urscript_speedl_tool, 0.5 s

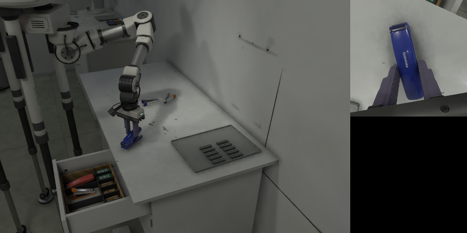R -183 745 1146, 0 100 1, -84 -1 54, 29. Base. Camera 942, 0 50 86, 100 0 0

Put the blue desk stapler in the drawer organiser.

speedl(in_tool([0.133, 0.098, -0.067, 0.01, 0.00, 0.41]), a=5)
rq_move(207)
set_base([0.000, 0.000, 0.000])
